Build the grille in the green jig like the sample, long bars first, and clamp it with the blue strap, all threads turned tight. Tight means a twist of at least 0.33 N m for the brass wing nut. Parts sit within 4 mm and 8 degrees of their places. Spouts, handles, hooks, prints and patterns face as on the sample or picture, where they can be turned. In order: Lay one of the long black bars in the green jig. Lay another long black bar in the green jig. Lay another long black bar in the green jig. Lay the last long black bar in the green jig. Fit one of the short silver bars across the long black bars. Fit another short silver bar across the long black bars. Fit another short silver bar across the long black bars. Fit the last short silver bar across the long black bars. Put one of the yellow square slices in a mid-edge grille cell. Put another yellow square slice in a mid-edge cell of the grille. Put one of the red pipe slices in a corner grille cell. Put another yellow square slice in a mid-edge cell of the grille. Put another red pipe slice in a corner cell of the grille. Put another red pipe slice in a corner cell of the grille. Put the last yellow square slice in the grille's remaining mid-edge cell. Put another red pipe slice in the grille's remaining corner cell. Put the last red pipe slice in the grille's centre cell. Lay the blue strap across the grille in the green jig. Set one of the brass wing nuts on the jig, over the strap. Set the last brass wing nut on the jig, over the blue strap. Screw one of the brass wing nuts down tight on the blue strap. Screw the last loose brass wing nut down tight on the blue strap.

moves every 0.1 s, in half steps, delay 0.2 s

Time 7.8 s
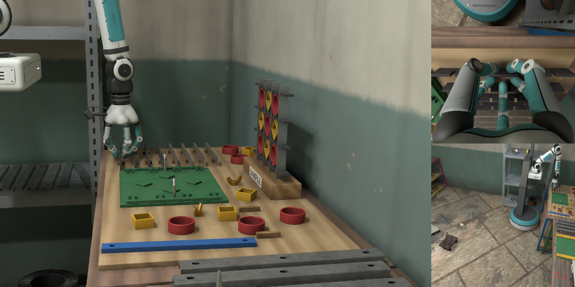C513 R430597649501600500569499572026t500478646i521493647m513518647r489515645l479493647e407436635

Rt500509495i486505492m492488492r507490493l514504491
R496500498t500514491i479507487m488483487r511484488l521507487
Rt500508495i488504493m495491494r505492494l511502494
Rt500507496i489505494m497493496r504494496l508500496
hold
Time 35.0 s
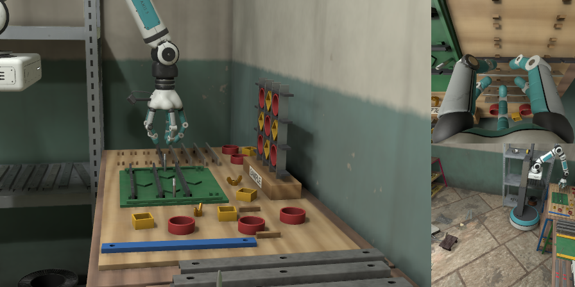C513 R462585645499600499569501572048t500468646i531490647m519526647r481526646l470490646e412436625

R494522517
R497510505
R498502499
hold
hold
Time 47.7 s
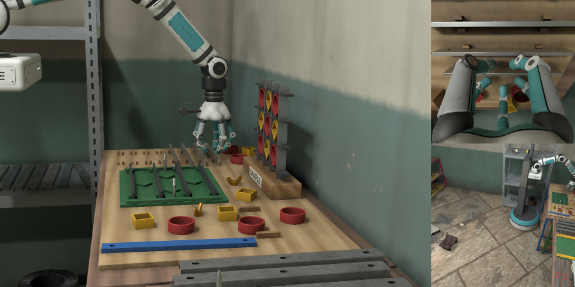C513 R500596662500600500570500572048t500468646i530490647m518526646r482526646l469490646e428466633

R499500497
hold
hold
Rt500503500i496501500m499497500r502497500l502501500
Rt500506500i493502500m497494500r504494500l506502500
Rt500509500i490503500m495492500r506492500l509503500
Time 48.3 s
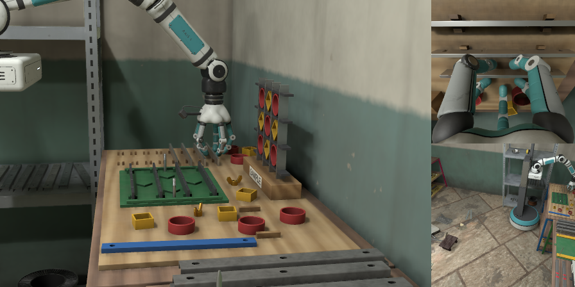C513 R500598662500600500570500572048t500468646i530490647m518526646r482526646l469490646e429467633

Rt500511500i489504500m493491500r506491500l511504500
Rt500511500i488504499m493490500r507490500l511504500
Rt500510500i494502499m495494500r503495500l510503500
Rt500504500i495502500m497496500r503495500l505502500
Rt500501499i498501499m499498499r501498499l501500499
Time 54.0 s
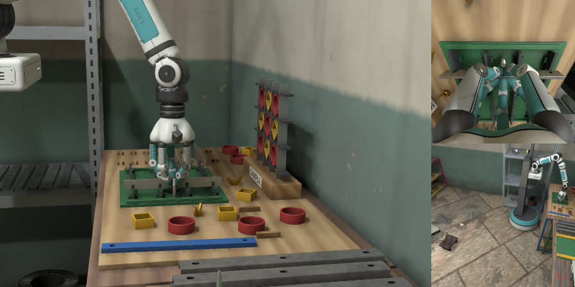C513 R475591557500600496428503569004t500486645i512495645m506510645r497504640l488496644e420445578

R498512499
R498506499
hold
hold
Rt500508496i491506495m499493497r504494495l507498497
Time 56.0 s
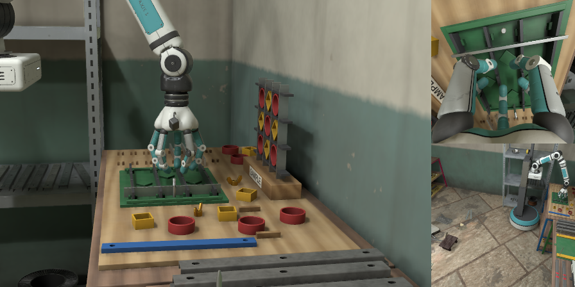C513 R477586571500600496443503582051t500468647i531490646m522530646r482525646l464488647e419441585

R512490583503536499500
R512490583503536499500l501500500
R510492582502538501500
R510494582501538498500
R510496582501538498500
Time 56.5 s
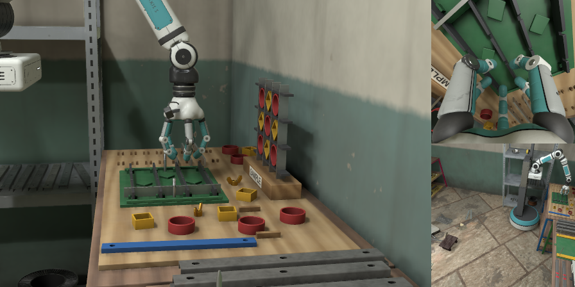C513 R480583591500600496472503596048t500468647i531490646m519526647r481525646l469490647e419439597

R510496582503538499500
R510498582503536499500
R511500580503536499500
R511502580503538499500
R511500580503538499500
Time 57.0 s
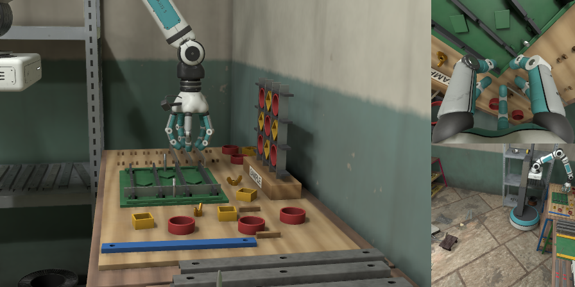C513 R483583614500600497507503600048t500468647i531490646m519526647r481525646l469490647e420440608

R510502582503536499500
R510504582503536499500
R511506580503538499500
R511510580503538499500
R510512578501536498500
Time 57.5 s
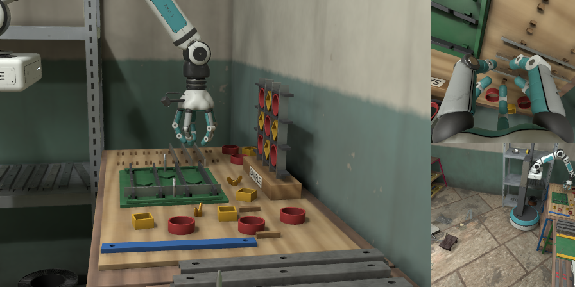C513 R487584639499600499544501590048t500468647i531490646m519526647r481525646l469490647e421445620

R510516573501534498500
R507520559503528499500
R506524543503520499500
R502518523503512499500
R498510508
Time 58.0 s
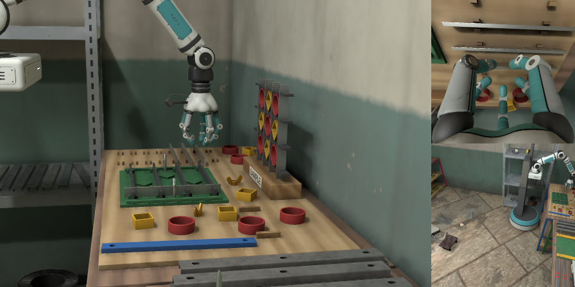C513 R490589658500600499569501573048t500468647i531490646m519526647r481525646l469490647e423453630

R498502499
hold
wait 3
R498498495
R499498493
hold
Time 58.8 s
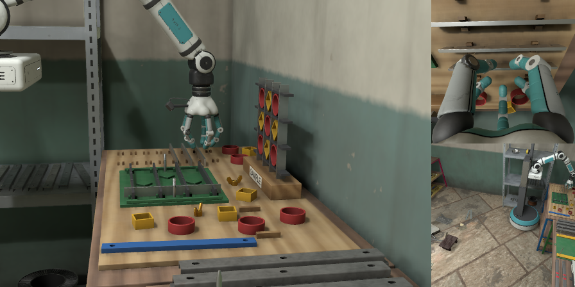C513 R490591660500600500571500570048t500468647i531490646m519526647r481525646l469490647e424456632

hold
hold
R498510499498498499500t500504500i497501500m498497500r502498500l503501500
R499522497498496499500t500507500i494502500m496494500r504495500l507502500
R499526497t500510500i491503500m494491500r506492500l510503500
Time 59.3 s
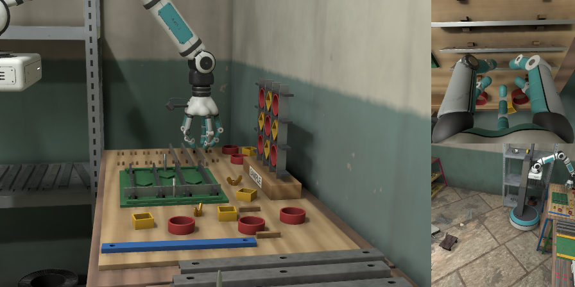C513 R490591660500600500571500570048t500468647i531490646m519526647r481525646l469490647e424455631

R499522497t500511500i489504500m493490500r507491500l511504500
R499514497t500511500i489504500m493490500r507490500l512504500
Rt500505500i490503500m496495500r503496500l506502500
R498498499t500500499i495502500m497495500r503495500l506502500
Rt500504498i496501498m497495497r502496498l505501497
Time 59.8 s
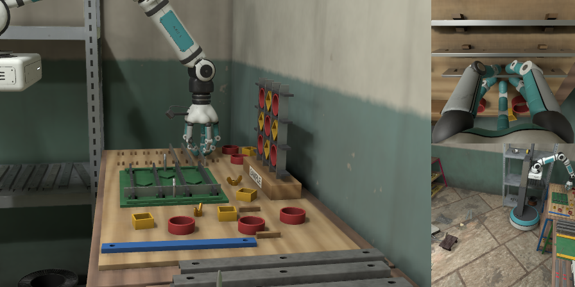C513 R490598659500600499570500572021t500482647i518494647m511515647r489515647l482494647e426460633

R496498498t500510495i489504492m492488492r507490493l513504492
Rt500516492i481507486m488483486r511485487l520506486
Rt500515491i480507486m489483487r511485488l519505487
R499496497t500509495i489505494m496490494r506492495l511501494
Ri491505494
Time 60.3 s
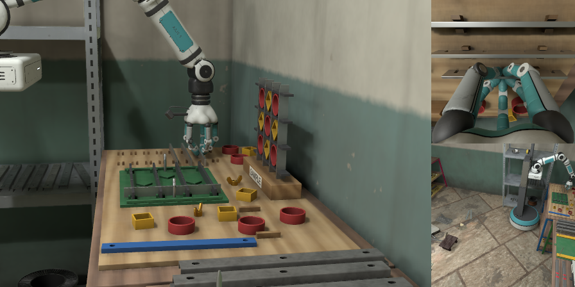C513 R490598660500600499570500572008t500486645i512495644m505510644r494508643l488498644e426460633

R499494497l511500494
R498484499t500509495i491506494l511500494
R497468496500502500500
R492452480500514500500
R484440464500526500500t500510494i490507493m496489493r506492493l512499493
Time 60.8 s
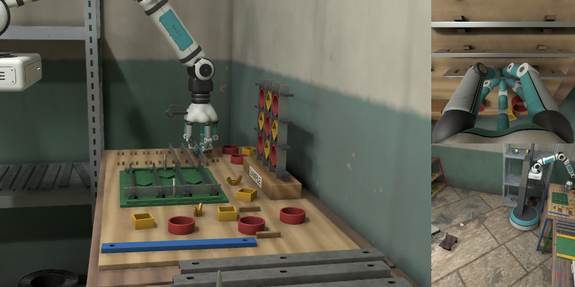C513 R490596660500600499570500571008t500486645i512494644m505510644r494508643l488498644e425459632

R482446454502532501500t500512493i488508492m495487492r507490492l514500492
R480460453502536501500t500513492i486509491m494485490r508489491l516500491
R479472450500538500500t500514492i485509490m493484490r509488491l517500490
R480474453500538500500
R481476451502536501500t500514491m493484489r508489491l517500490
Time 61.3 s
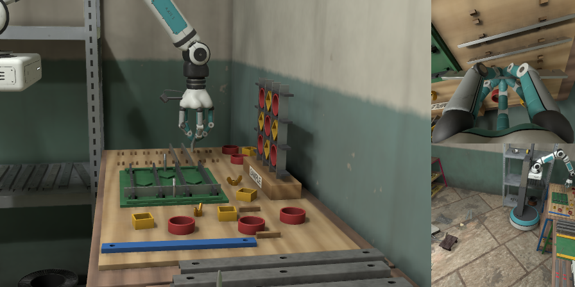C513 R486584650500600500586500550007t500486645i512495644m505510644r494507643l488498644e421447626

R479478450502536501500
R479482450500538500500
R481484451499538502500
R481486451499536502500
R481486451502536501500t500514491i486510490m494483489l518499490
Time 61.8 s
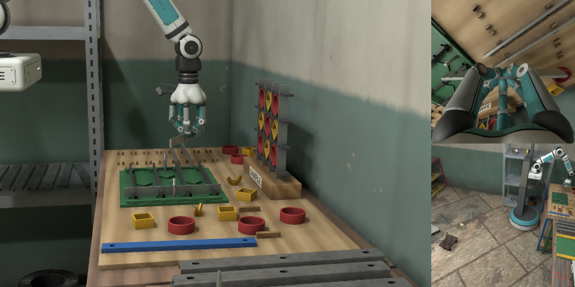C513 R481579637501600501598499517005t500487645i512495644m506510645r496505641l488498644e417439619

R479490450502536501500
R479490450500536500500
R481492451500538500500
R480494453500538500500
R478498452501536503500
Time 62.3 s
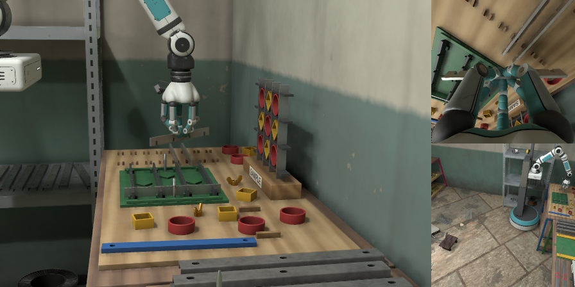C513 R476577624500600501599500483005t500487645i512495644m506510645r496505641l488498644e414434613

R481500451502536501500t500515491i486511490l518498490
R481504451500538500500
R479510450500538500500
R480518453500536500500
R481526456499532502500
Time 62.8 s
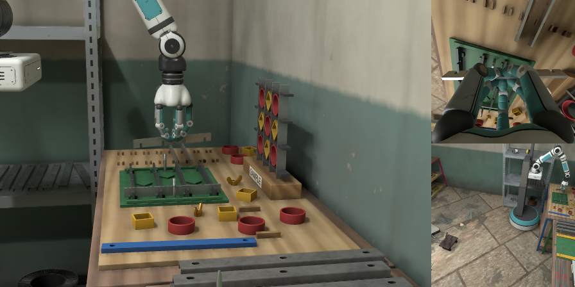C513 R471578612500600502587501450005t500487645i512495645m506510645r496505641l488498645e412432606

R486534465499526502500t499515490i487511490l518497490
R491538476500518500500
R494528488
R498514495500502500500
hold
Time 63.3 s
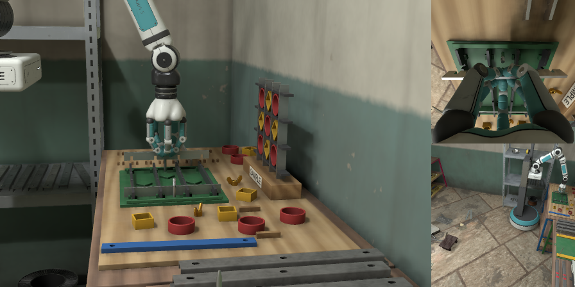C513 R468586603499600502572502431005t500487645i512495645m506510645r496505641l488498645e416435601

R498498499
R498496499501500498500t499516490i487512490m495482489l518496490
hold
hold
R496502500498502499500
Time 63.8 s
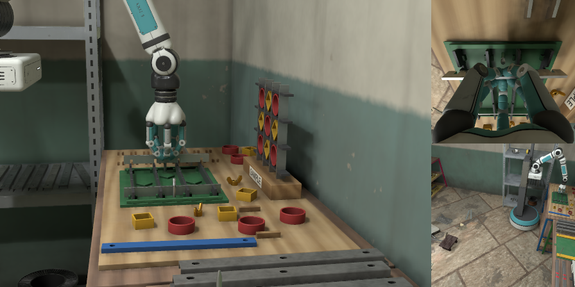C513 R467588602500600502572502430005t500487645i512495645m506510645r496505641l488498645e417437601

R495508502497504496500
R496510500
R496510498
R498512499t499517489i487513490l518495491
R498516499
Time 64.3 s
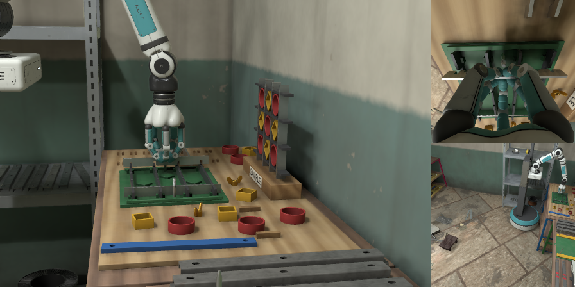C513 R467590603501600501571500429005t500487645i512495645m506510645r496505641l488498645e417437601

R498518499
R498518499
R498512499
R498506499
Rt499517489m496482489l517494491
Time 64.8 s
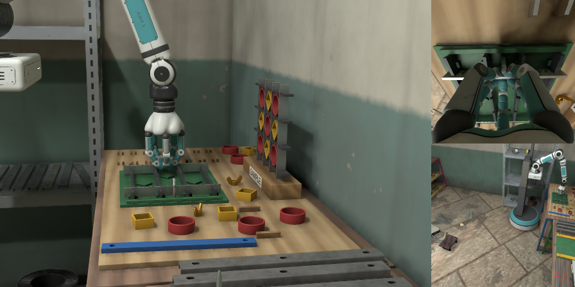C513 R467595602501600501571500429005t500487645i512495645m506510645r496505641l488498645e420441601

hold
hold
Rt500509495i493506496m497491495r503495497l508498496
Rt500501500i499500500m499500500r500499500l501500500
R499498497t500499500i501500500m500501500r500501500l499500500
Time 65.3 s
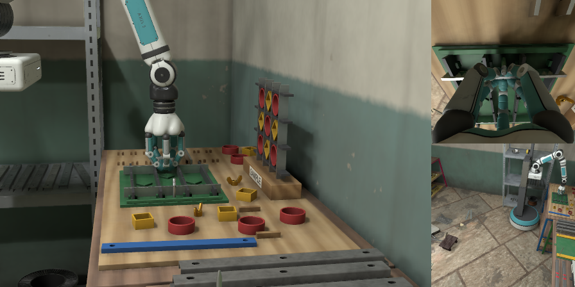C513 R467595602501600501571500429005t500487645i512495645m506510645r497505641l489498645e421441602

Rm501500500r499501500
Rt500500499i501501499m500500499l500499499
Rt500500499i501501499m500500499r499501499l499499499
R497496496t500496499i505500499m503503499r497504500l495497499
R497490496t500490500i511498501m506507500r492510503l488494501
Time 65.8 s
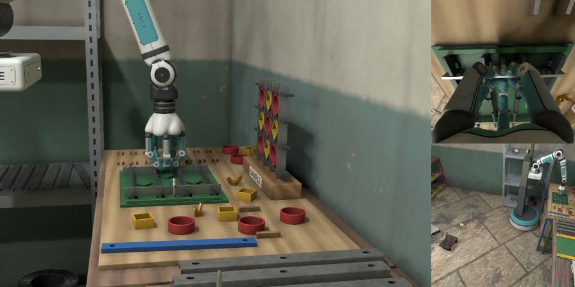C513 R467595602501600501571500429010t500484646i514493645m507513646r496507642l487498645e421441601

R499480497t500484500i516497501m509510501r489514505l483492501
R500466500t500487501i514497501m509510501r489515504l480491501
R499436506500494500500t500493501i508498501r492511503l487495501
R502410514500486500500i503499501l496499501
R504410529500476500500m502502500l502501501
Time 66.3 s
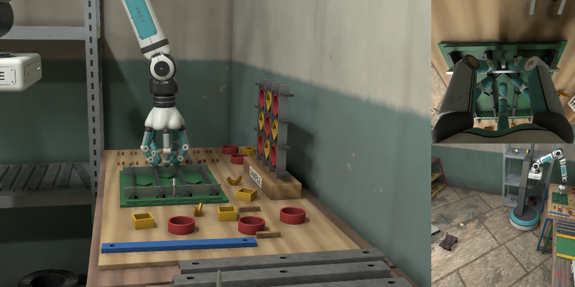C513 R467590602501600501571500429041t500468646i529491646m516523646r485521645l469490645e419438601

R508428539500468500500
R510452545499462502500r499501500
R512470545499460502500
R511482547500462500500
R509490546500462500500
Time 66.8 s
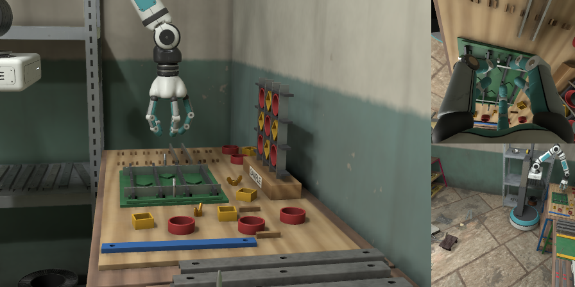C513 R469572610501600501585499448047t500468647i531490647m519526646r482525647l469490646e407428605

R510496545500462500500
R510502545500462500500
R510506545500462500500
R510510545501462498500
R510512545503462499500
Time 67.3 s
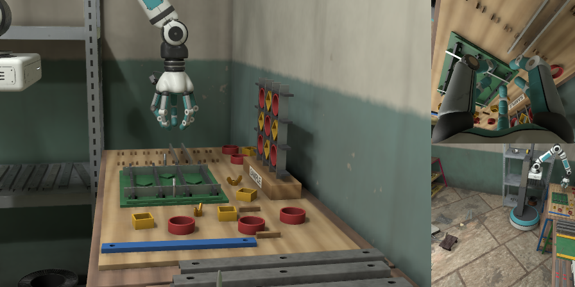C513 R473570625501600500599499485048t500468647i531490647m519526646r481526647l469490646e408429611

R508516544502462501500
R509518546500462500500
R510520545500462500500
R510522545500462500500
R510524545500462500500
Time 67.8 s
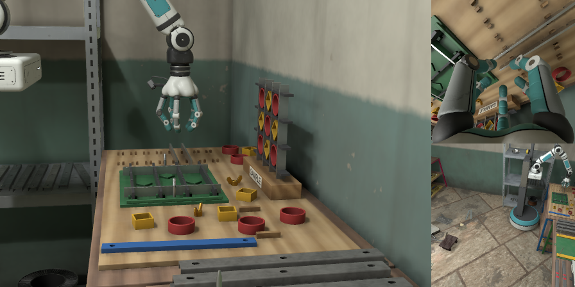C513 R476574638500600501598500521048t500468647i531490647m519526646r481526647l469490646e411433618

R510528545501462498500
R510530545501462498500
R510534545500462500500
R509536542500464500500
R506536534501470498500
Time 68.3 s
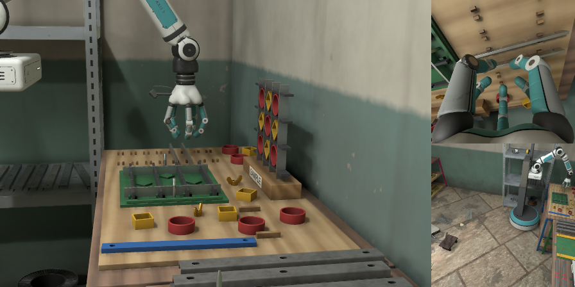C513 R479582650500600500584500554048t500468647i531490647m519526646r481526647l469490646e416441625

R503532526501478498500
R502522514500488500500
R500512504500494500500
hold
hold
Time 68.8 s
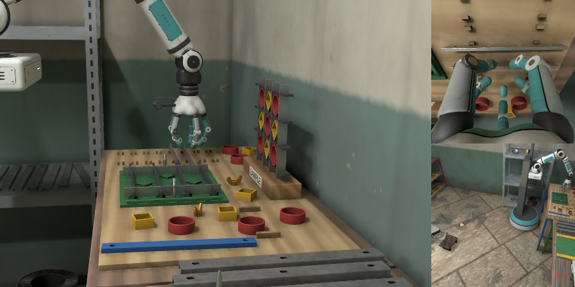C513 R481591658500600500570500571048t500468647i531490647m519526646r481526647l469490646e420449631

hold
R497510496t500504500i496501500m498498500r502497500l503501500
R496522498t500507500i493502500m496495500r504494500l506502500
R496526498t500510500i490503500m494492500r506492500l509503500
R499522497t500511500i489503500m493491500r507491500l511504500
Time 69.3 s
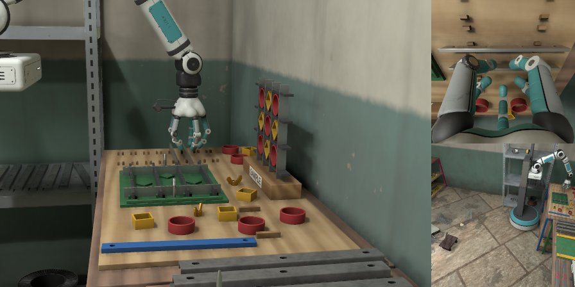C513 R480593658500600500570500571045t500469647i529491647m518525646r482525647l470490646e421450632

R499514497t500511500i488504500m493490500r507490500l512504500
Rt500502499i497501499m499498499r502498499l502501499
R498500499t500506497i491503495m495493496r505493495l508502495
Rt500509495i487504492m493490493r507489493l512504493
Rt500508497i489504495m494492496r506492496l510503496
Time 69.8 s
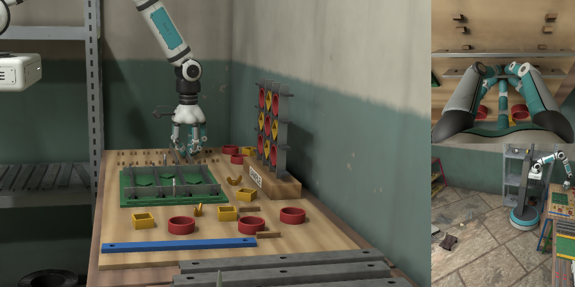C513 R480597658500600500570500571021t500481647i518494647m511515646r490515646l482494646e423454632

R497496496t500507497i490504495m496493497r505493497l508501497
Rt500508496i489505494m497492496r504494496l508500496
Rt500509495i488506493m496490494r505493495l510500495
R498498499
R498496499
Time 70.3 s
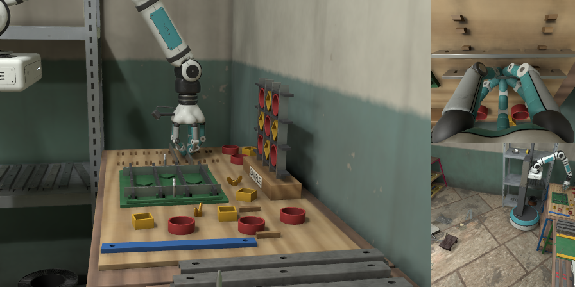C513 R480598658500600500570500571009t500485645i513495645m507512644r495507642l487497644e423454632

R498484499l511499495
R498472495500496500500m497490495
R496460476500484500500
R493456455500472500500t500509495i488507492m497489494l512499494
R490460442500466500500i489507493m498489494l511498494
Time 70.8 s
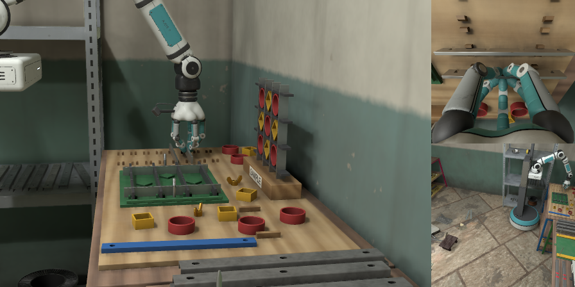C513 R480594657500600500568500573007t500486645i512495645m506512644r496506641l487497644e422452632

R490468442500464500500t500510495i487508492m496487493r504495496l513499493
R490476442500464500500t500511494i485508490m495486492r505493495l515499492
R490480442500464500500t500513493i483509488m494484490r506491493l517499490
R491482440500464500500t500513492
R491482440500464500500m495484490
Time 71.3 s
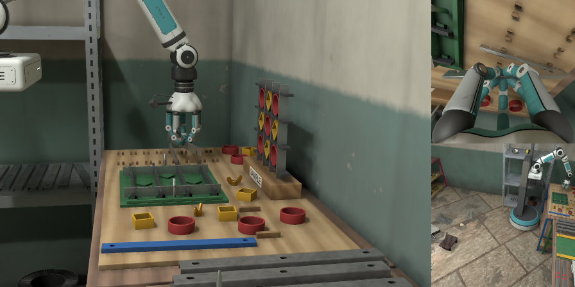C513 R477586642500600500541500591006t500486645i512495645m506511644r496505641l487498644e418443624

R490482442498464499500i484510488r506492493
R490484442498462499500
R490486442500462500500
R491488440499464502500
R491490440497464501500
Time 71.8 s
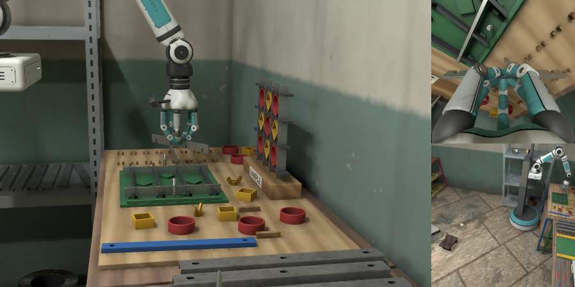C513 R475582627501600500508500600005t500486645i512495645m506511644r496505641l487498644e416437615

R492490443498464499500m496484490l517498490
R490492442500464500500
R490492442500464500500
R490494442498464499500
R490498442498462499500i484511488l517497491
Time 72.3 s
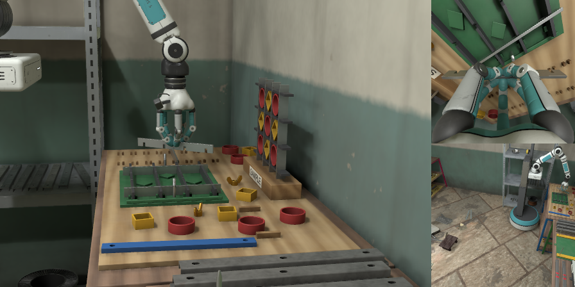C513 R473580611500600500474500597005t500486645i512495645m506511644r497505641l487497644e414434607

R490502442499462502500
R492504443499464502500
R491510445500466500500
R490516447498466499500
R491524458498472499500i484512487m497483490l517496490
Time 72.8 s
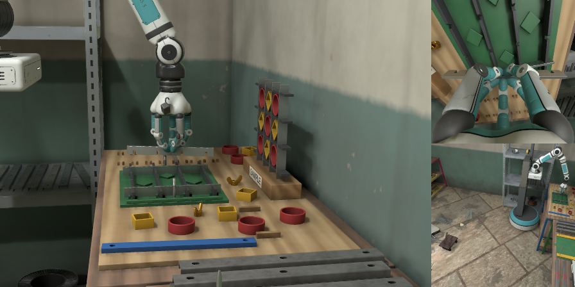C513 R471581598500600499446500584005t500486645i512495645m506511644r497505641l487497644e414434599

R494530471500482500500
R498522486500490500500
R498510495
R498502499
Rt499513491i484513487m498483490l516495491
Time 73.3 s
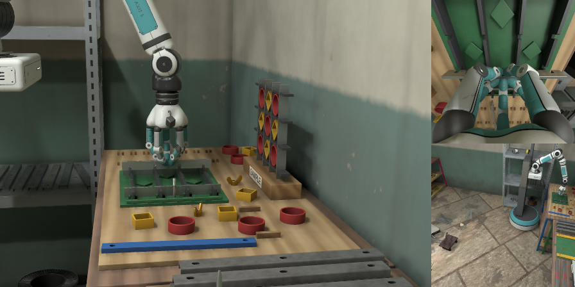C513 R470588588500600500429500570005t500486645i512495645m506511644r497505641l487497644e417437594

hold
hold
hold
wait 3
R502500501
R504504502498498499500
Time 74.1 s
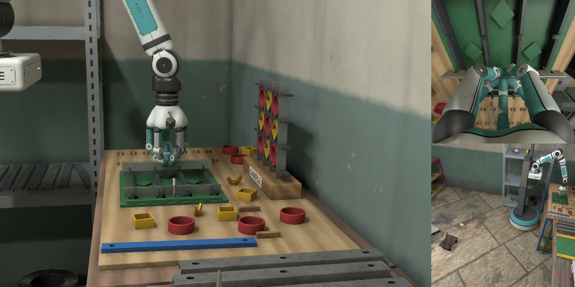C513 R470588588500600499429501570005t500486644i512495645m506511644r497505640l487497644e418438594

R502506501t499514492i484514487m499483491l516494492
R500508500
R498512499
R498518499
R498520499
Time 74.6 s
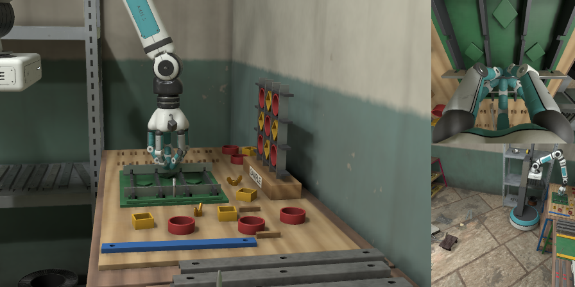C513 R470590588501600498428502569005t500486645i512495645m506511644r497505640l487497644e419439594

R498518499
R498510499t499514492m500482491r506491493l516493492
R498504499t499514491
R498502499
Rt499514491i485514488r506491492
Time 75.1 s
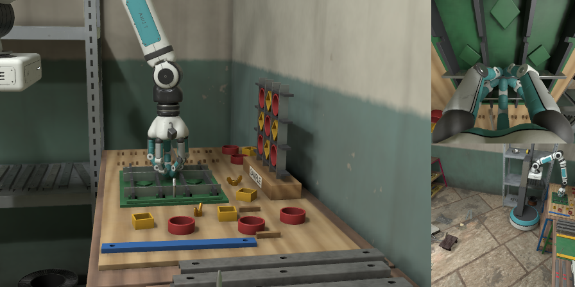C513 R470595588501600498428502569005t500486645i512495645m506511644r497505641l488497644e422443594

hold
Rt499513492m500482491l516492492
hold
Rt499510494i487507491m497488493r504493494l511498494
Rt500504498i496504497m500495498r501498498l504498498
R500498500t500499500i501500500m501500500r500501500l499500500
Rm501500500
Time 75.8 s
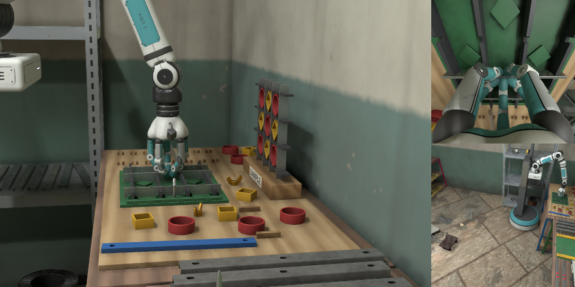C513 R470595588501600499428502569005t500486645i512495645m507511644r497504640l488497644e422443594

Rm501500500r499501500l499499500
R497498501t500500499i500501499m501500499l499499500
Rt500498499i502500499m502502499r498502500l496498500
R499496502t500493500i508499500m506506500r493508503l491496501
R499492502t500487500i514497500m510511501r490514504l484493502
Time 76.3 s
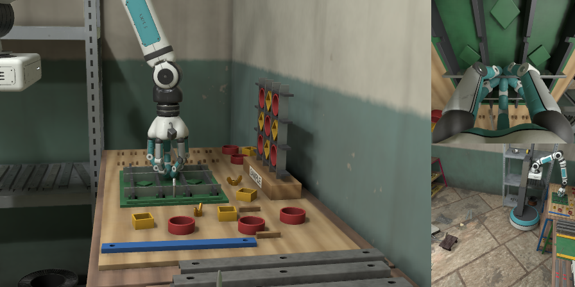C513 R470595588501600498428502570009t500484646i514494646m508513645r496506641l486497644e422443594

R498482499t500485501i516496501m513515502r488516505l479491503
R497472501500502500500t500490501i511497501m513515502r491513504l478491503
R498460519500514500500t500496501i505498501m510512502r494508502l481492503
R497452539500526500500i501500501m502502502l492497502
R498460550500534500500m497497501r498502501l504501501
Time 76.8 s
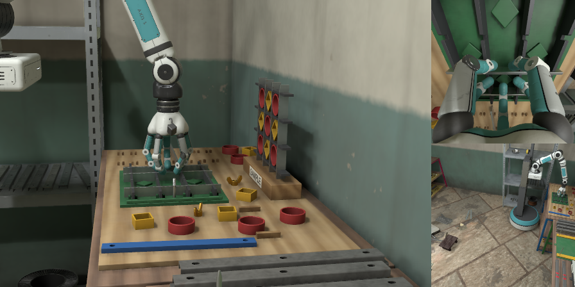C513 R470592589501600498428502570044t500468646i529490646m519526645r485521645l469490645e420440595

R498472555500536500500m495495500l508503500
R498482555500536500500l508503500
R497486552500536500500
R497490552502538501500
R498492555502538501500
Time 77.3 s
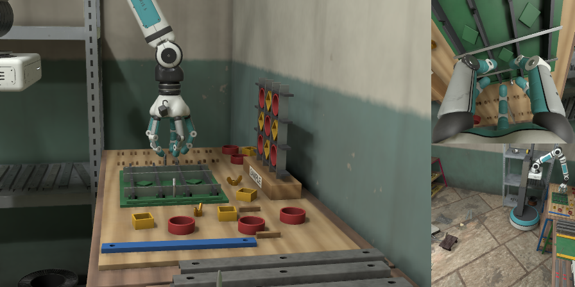C513 R470583602501600498452502588048t500468647i530490647m519527647r481525647l467489647e415434602

R499494553501536498500
R499496553501536498500
R497498552503538499500
R499498553502538501500
R499500553502536501500
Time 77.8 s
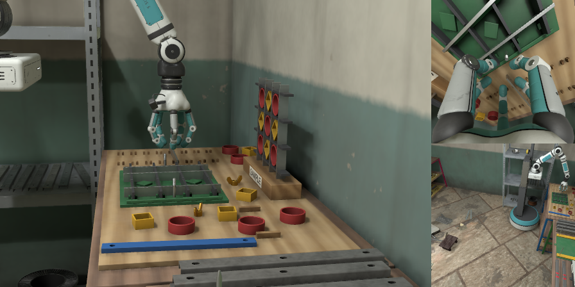C513 R470581617500600498485502599048t500468647i530490647m519526647r481526647l469490647e414434610

R498500555503536499500
R497502554501538498500
R497502552501538498500
R499506553503536499500
R499508553502536501500
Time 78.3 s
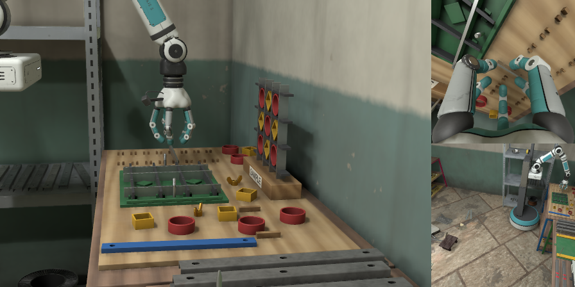C513 R470582632500600499520501598048t500468647i530490647m519526647r481526647l469490647e414435617

R499508553502536501500
R498510550503536499500
R498516550503536499500
R497518547501534498500
R499522539500528500500
